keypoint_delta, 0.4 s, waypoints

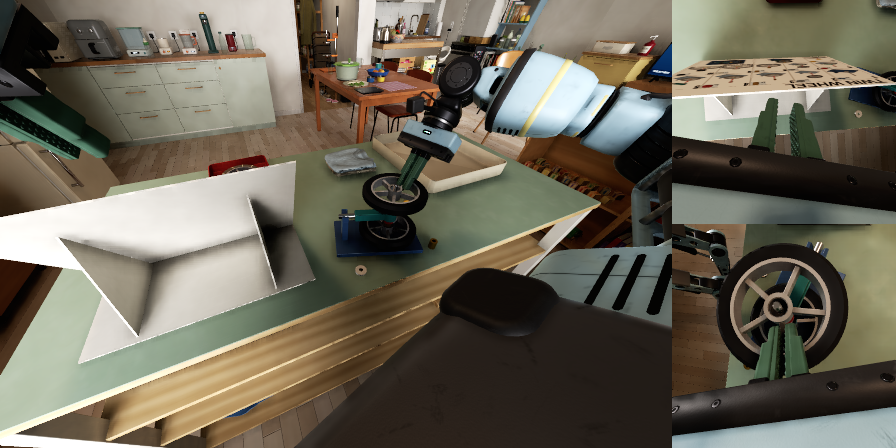R 153 274 426, -41 84 -34, -64 0 76, 5. L -239 87 202, -7 85 52, 99 0 12, 15. Base. Camera 429, 0 68 73, 100 0 0

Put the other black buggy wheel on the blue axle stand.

R500531501496500503503500496 L500501499505499502496499502 B500500500
